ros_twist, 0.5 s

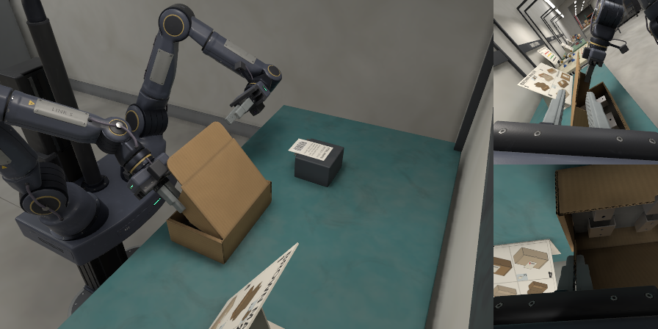R 446 -108 130, 77 -1 -64, 3 100 2, 2. L 434 162 225, 5 -100 -7, -76 1 -64, 30. Base. Camera 919 -594 724, -41 69 -59, 87 49 -4

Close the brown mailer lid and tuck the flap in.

right_twist: {linear: {x: 0.000, y: 0.000, z: 0.000}, angular: {x: 0.00, y: 0.00, z: 0.00}}
right_gripper: {position: 0.000}
left_twist: {linear: {x: 0.000, y: -0.027, z: -0.003}, angular: {x: 0.00, y: 0.00, z: 0.00}}
left_gripper: {position: 0.030}
cmd_vel: {linear: {x: 0.000, y: 0.000}, angular: {z: 0.000}}
